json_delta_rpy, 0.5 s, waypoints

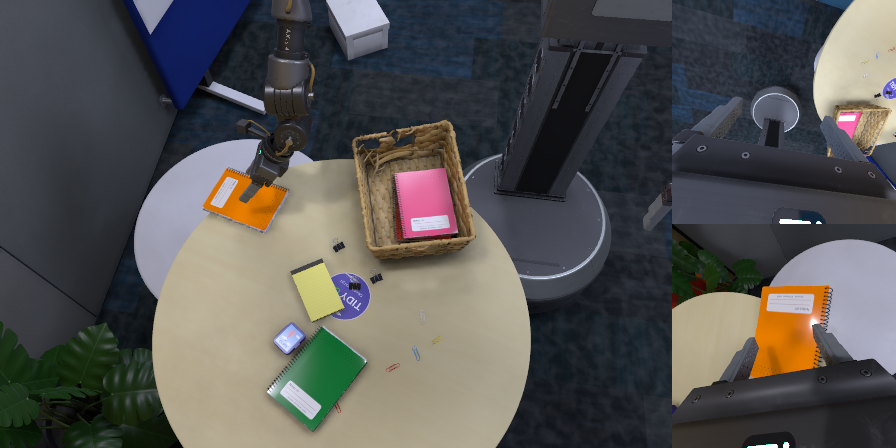R 341 -753 798, 24 -57 -79, -97 -11 -22, 77. L 518 35 1134, 0 0 -100, 0 -100 0, 110. Camera 972 -364 1879, -45 -14 -88, -18 98 -6

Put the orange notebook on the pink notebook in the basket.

{"right": {"position": {"x": -60.2, "y": -49.0, "z": -4.0}, "rotation": {"roll": 12.7, "pitch": -23.0, "yaw": -3.7}, "grip": 0.65}, "left": {"position": {"x": 0.5, "y": -0.5, "z": -0.5}, "rotation": {"roll": 0.1, "pitch": 0.0, "yaw": 0.0}}}
